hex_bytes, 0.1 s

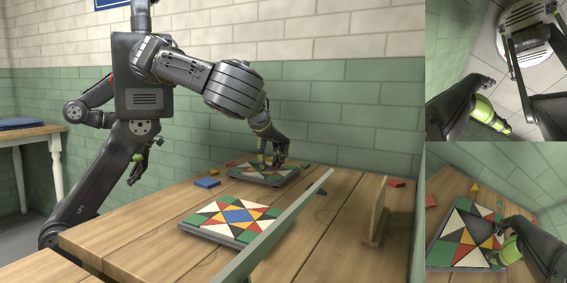R 179 264 900, 0 100 0, 80 0 60, 45, tips 15 17 124, 24 76 125, 6 77 125, -10 40 66, -21 39 60. L -354 380 1165, -77 46 -43, -29 -87 -41, 96, tips 15 12 123, 21 -106 124, 4 -106 125, -13 -107 122, -28 -104 102. Base. Camera 1135, 0 21 98, 100 0 0

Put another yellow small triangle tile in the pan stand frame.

800800800800800800884800800800800800800800800800800800800800800800800800800800800800000800800800800800800800800800800800800800800800800800800
